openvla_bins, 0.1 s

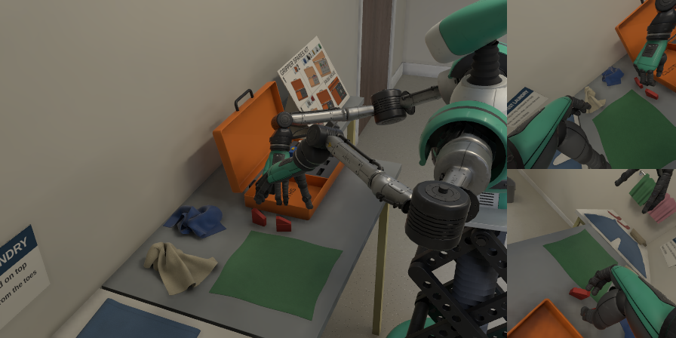R 90 83 1686, 7 86 51, -20 51 -83, 29, tips 15 25 125, 24 69 125, 6 69 125, -10 40 66, -21 39 60. L 79 74 1381, 6 86 51, 90 17 -40, 96, tips 15 12 123, 21 -106 124, 4 -106 125, -13 -107 122, -28 -104 102. Base. Camera 1838, -6 -86 -51

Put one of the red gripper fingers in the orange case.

126 134 124 128 122 124 77 128 128 128 128 128 128 128 128 128 128 128 128 128 128 128 128 128 128 128 128 128 255 128 128 128 128 128 128 128 128 128 128 128 128 128 128 128 128 128 128
